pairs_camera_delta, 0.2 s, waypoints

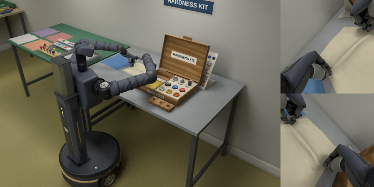R 83 -182 2306, 1 84 55, 42 -50 75, 0, tips 9 51 121, 19 38 120, 7 44 71, -10 40 63, -21 39 56. L -76 -258 2420, 2 83 55, -82 33 -47, 0, tips 15 -37 125, 17 -52 126, 7 -44 74, -10 -40 66, -22 -39 59. Base. Camera 1123, -1 -84 -55

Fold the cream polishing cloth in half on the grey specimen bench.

R: position x=+0 y=-1 z=+1 thumb thumb_x=+9 thumb_y=+18 thumb_z=-8 index index_x=+3 index_y=-12 index_z=-7 middle middle_x=+0 middle_y=+0 middle_z=-2 ring ring_x=+0 ring_y=+0 ring_z=-3 little little_x=+0 little_y=+0 little_z=-2 | L: position x=+0 y=+2 z=+2 rotation rx=+0.0 ry=-0.1 rz=+0.1 grip=+1 thumb thumb_x=+1 thumb_y=-17 thumb_z=-7 index index_x=+2 index_y=+17 index_z=-7 middle middle_x=+0 middle_y=+0 middle_z=-2 ring ring_x=+0 ring_y=-1 ring_z=-2 little little_x=+1 little_y=+0 little_z=-2 | base forward=+0 left=+0 turn_left=+0.0
